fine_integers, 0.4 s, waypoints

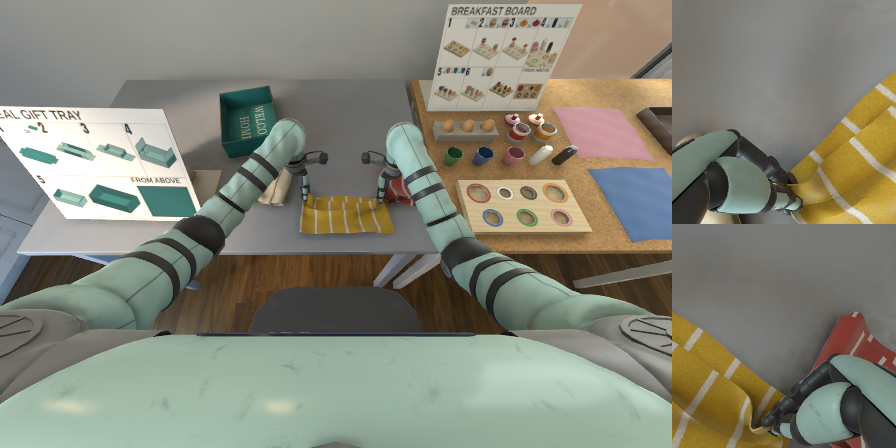R 448 -131 829, -62 16 -76, 74 -19 -64, 0, tips 10 40 103, 18 37 104, 3 43 107. L 457 91 830, -64 -6 -77, -76 -7 64, 0, tips 12 -39 105, 19 -44 106, 4 -40 105. Base. Head 0 60. Camera 96 0 1404, 43 0 -90, 0 -100 0
44777,-13082,82920,-19969,-15534,5667,0,966,4022,10347,1753,3715,10374,272,4298,10668,45654,9120,82991,18841,-17277,-6225,0,1218,-3911,10466,1892,-4352,10594,412,-4020,10501,0,0,0,4,10518

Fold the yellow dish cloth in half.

44490,-12986,83196,-19972,-15784,5708,495,1236,2783,10380,1791,5112,10481,303,5285,10543,45276,9105,83276,18894,-17323,-6161,372,1318,-2859,10411,1792,-5267,10548,322,-5207,10450,-1,-6,-1,1,10517
